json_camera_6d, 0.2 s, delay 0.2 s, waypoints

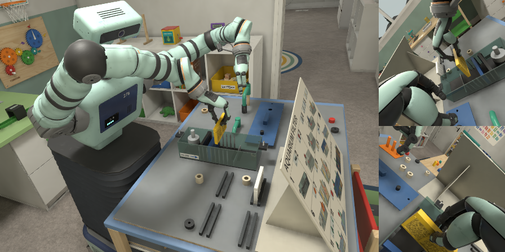R 97 -16 863, 15 79 59, 91 12 -40, 5, tips 13 31 105, 19 48 105, 5 48 105. L 179 -131 943, 11 85 52, 5 -53 85, 16, tips 13 -19 104, 13 -60 105, 6 -37 62. Base. Camera 1364, -11 -84 -52
{"right": {"position": [0.097, -0.016, 0.863], "rotation": [0.384, -0.601, 0.701, 0.910, 0.120, -0.397], "gripper": 0.005, "thumb": [0.013, 0.031, 0.105], "index": [0.019, 0.048, 0.105], "middle": [0.005, 0.048, 0.105]}, "left": {"position": [0.179, -0.131, 0.943], "rotation": [-0.992, 0.066, 0.105, 0.054, -0.531, 0.846], "gripper": 0.016, "thumb": [0.013, -0.019, 0.104], "index": [0.013, -0.060, 0.105], "middle": [0.006, -0.037, 0.062]}, "base": [0.000, 0.000, 0.000]}

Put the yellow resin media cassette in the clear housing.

{"right": {"position": [0.098, -0.015, 0.867], "rotation": [0.382, -0.599, 0.704, 0.911, 0.114, -0.397], "gripper": 0.000, "thumb": [0.015, 0.044, 0.100], "index": [0.018, 0.042, 0.103], "middle": [0.005, 0.041, 0.102]}, "left": {"position": [0.178, -0.131, 0.943], "rotation": [-0.991, 0.065, 0.114, 0.062, -0.532, 0.845], "gripper": 0.017, "thumb": [0.013, -0.019, 0.104], "index": [0.012, -0.060, 0.106], "middle": [0.006, -0.037, 0.063]}, "base": [0.001, 0.000, 0.000]}
